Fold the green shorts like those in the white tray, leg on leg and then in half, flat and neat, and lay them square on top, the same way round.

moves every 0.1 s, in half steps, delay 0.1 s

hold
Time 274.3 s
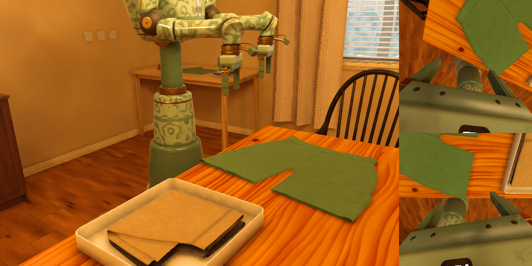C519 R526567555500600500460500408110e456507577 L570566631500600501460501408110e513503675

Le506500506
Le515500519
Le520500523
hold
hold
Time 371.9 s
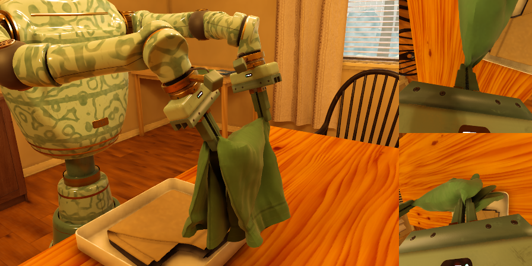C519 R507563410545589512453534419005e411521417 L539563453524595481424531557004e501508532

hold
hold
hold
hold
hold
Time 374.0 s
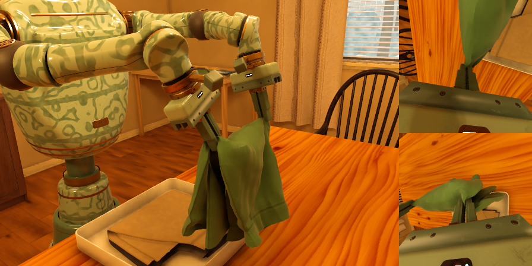C519 R507563411545589512453534419005e411521417 L539563453524595481424531557004e501508532

R515510489 L515510489
R521514485496500496500 L521514483496500496500
R523518484494500494500 L523516482496500494500
R525522482496502494500 L523520482496500494500
R525522480494502494500 L525522482495500492500
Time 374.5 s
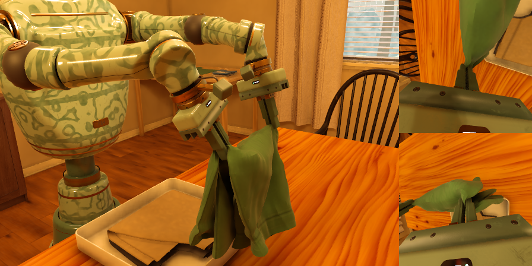C519 R512567407547587510454534418005e415522421 L544567450527594479425534557004e498511527

R521524483494500494500 L523528482495500492500
R519528487494500494500 L519530483494500494500
R515532489495502492500 L513530489494500494500
R511532493495502492500 L509530493495500492500
R506534494494500494500 L506534494495500492500
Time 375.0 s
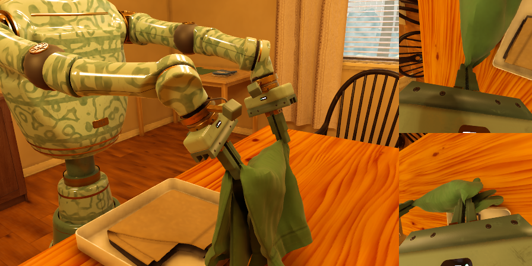C519 R517576402553585505456533417005e422524428 L549575446533591475427541555004e490517519

R504534496494500496500 L506536494494500494500
R504536498496500496500 L504536496496500496500
R502536498496500494500 L502534496496500496500
R502534498 L502534498496500496500
R500532498496500496500 L500532500496500496500
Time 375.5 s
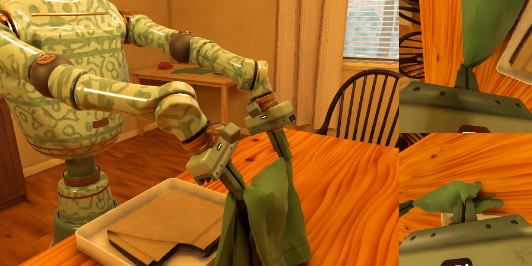C519 R519587401557582502458532415005e424529433 L551587444538588471430547553004e486525516

R502526500 L500528502496500496500
R500522500498500498500 L500522500496500496500
R500512502 L500512502
L498502500e489504489
Re494504494
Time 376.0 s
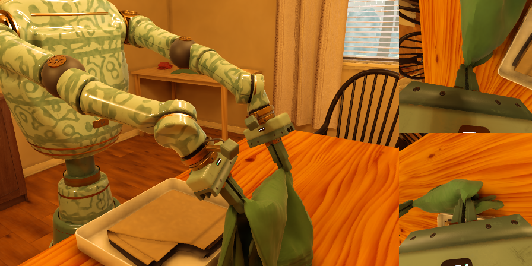C519 R519592401559581501458531415005e426530437 L551592444540587470431550552004e485528516

R498498500e493506491
Re493506491 Le498500498
Le490500493
Le489500491
Le489500491
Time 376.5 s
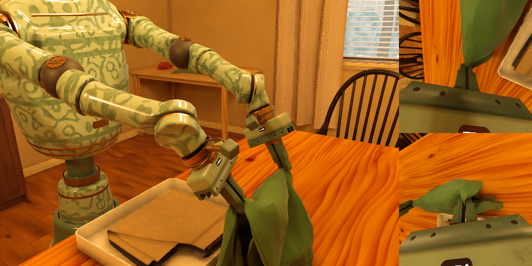C519 R519592401559581501458531414005e425531436 L551592444540587470431550552004e486528517

Le489500491
Le489500491
Le489500491
Le489500491
Le489500491
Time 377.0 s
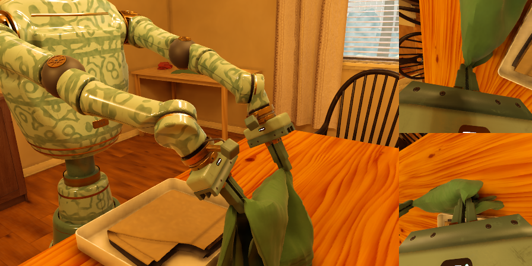C519 R519592401559581501458531415005e426531436 L551592444540587470431550552004e486528517

hold
hold
hold
hold
R496496502 L494496504
R485496509 L485498511
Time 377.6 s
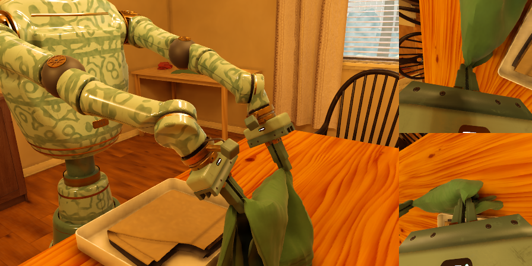C519 R519592401559581501458531415005e426531436 L551592444540587470431550552004e486528517

R477500516500500498500 L481500519
R475500520500500498500 L477500520
R475498520 L475500520500500500500
R475500520 L474500522
R473500520500500498500 L472502522500500500500
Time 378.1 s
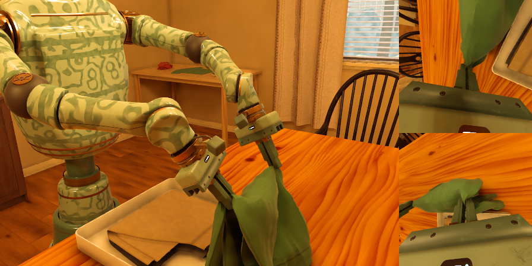C519 R513592406559581500458531415005e412537423 L545592449540586469431551552004e498526530

R470500522 L470502522
R468500524 L470500522500500498500e518486527
R468502524500500500500 L470500524
R468504524 L468502526
R468502524 L468504526500500500500
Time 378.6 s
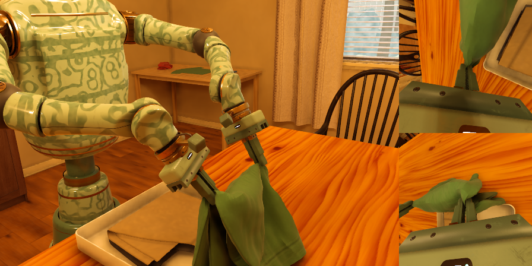C519 R505593412560580500458531415005e401540417 L537593455541586469432551552004e504523539

R468502526498500500500 L466504526
R466506526498500498500e469502484 L466506526
R466508526 L466508526
R466510526 L466510526498500500500
R466514524 L466514524498500498500
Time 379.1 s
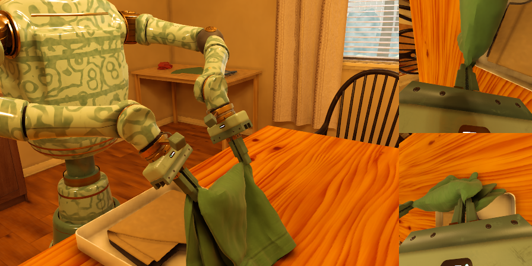C519 R495595420561580499459531414005e390543412 L527595462542585469432552551004e508523547

R466516524 L468516526
R466516524 L466516526
R466518526498500498500 L466518526
R468518524 L468518524e501506508
R470516522 L470514522498500498500e501504508
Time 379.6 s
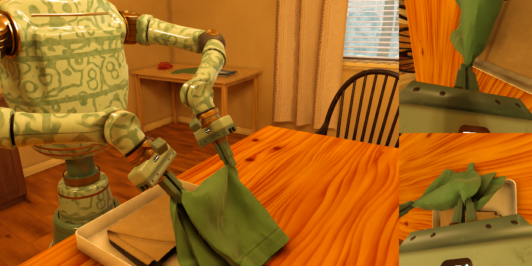C519 R486601426561579498459530414005e382546411 L518601469542585468432553551004e509525551

R470516522 L470514522
R472516522 L470516522
R473516520498500498500 L473516520
R475516518 L475516520498500498500
R477514518 L477516518
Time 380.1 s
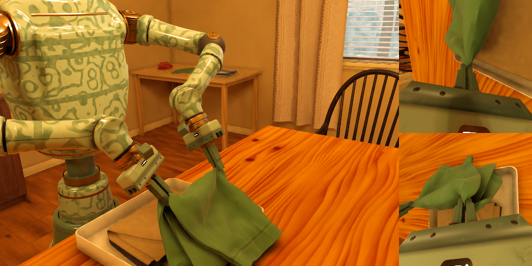C519 R479605432562578498459530414005e376550412 L511605475544584467433555550004e509528554

R477514518500500498500 L477514516
R479514517 L479514517500500498500
R481514513 L481512515
R483512511498500500500 L483510513
R485510511 L485510511498500500500
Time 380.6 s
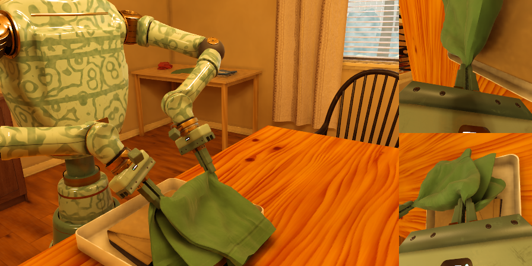C519 R474609435563578498460530414005e372553413 L506609478544583467433555550004e508531555

R489504507
hold
hold
hold
hold
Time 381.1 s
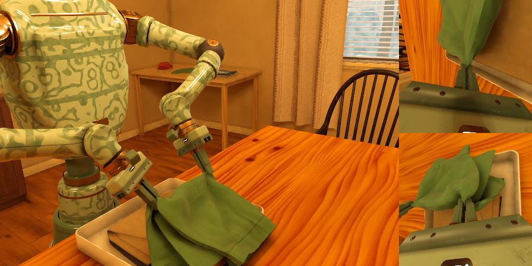C519 R472610437563578497460530413005e371554413 L504610479545583466433556549004e508532556

hold
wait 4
R494502506 L491502507
R485506511500500498500 L485506513500500498500
R479508515 L481508515
R477508516 L477508516
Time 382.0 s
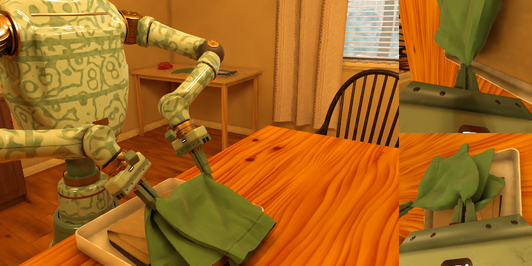C519 R471611438563577497460530413005e370554414 L503611481545583466434556550004e508533556

R475510518498500500500 L475510518
R475512520 L475512520e498510504
R473512520 L472512522498500498500e498510504
R472514522500500498500 L473512520
R470516522498500498500 L470516522
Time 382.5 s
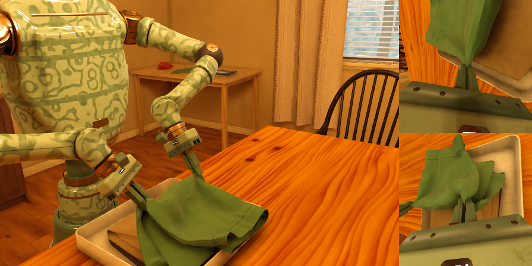C519 R464614443564577497460530413005e364557415 L496614486546582466434557549004e507537557

R473514520e482508505 L472516522
R473516518e484506505 L473514520498500498500
R475516520e481508509 L475514518
R477514518500500498500e483510509 L477514516
R479514517e483510509 L477514516
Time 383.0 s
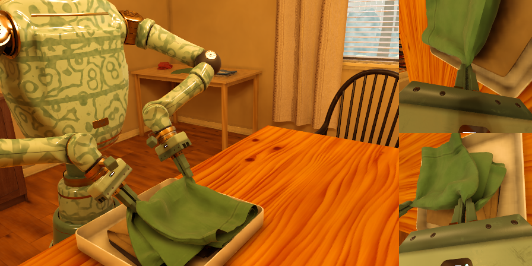C519 R457619448565576496461529413005e359560417 L489619491547581465435558549004e505542559

R481512515498500498500e485508509 L481512515
R485508511 L485508511
R491504507 L491504507
hold
hold
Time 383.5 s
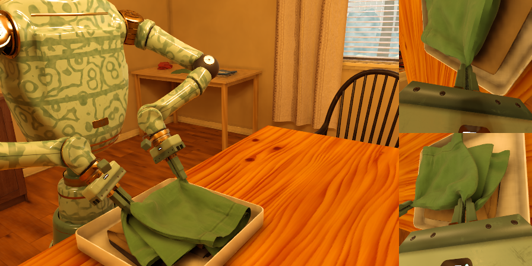C519 R452622452566575496461529413005e356562419 L484622494547581465435558549004e504545560

hold
R498498500
hold
R498500500
R496502504 L496502504498500498500
R491506509 L491506509
R489508513 L487508513
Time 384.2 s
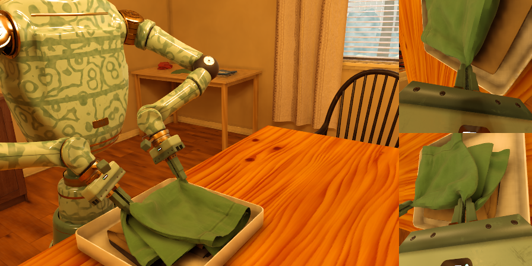C519 R452622452566575496461529413005e355562419 L484622495547581465435559548004e503546560

R487510513 L487508513
R487512513498500498500 L487512513
R487514513 L487514513498500498500
R487516513 L487514513
R489516511 L489516511
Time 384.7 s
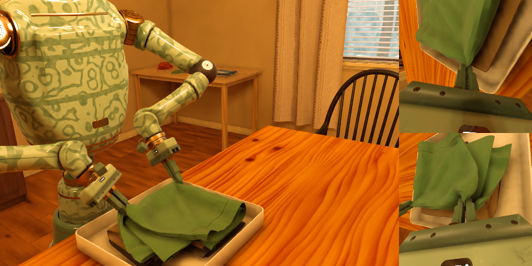C519 R449626456567574495461529412005e353564422 L481626498548580464436560548004e502549562

R491518509 L491518509
R491518509 L491518507
R493516508 L494516506
R494514504 L496514506
R498508502 L498508504500500500490
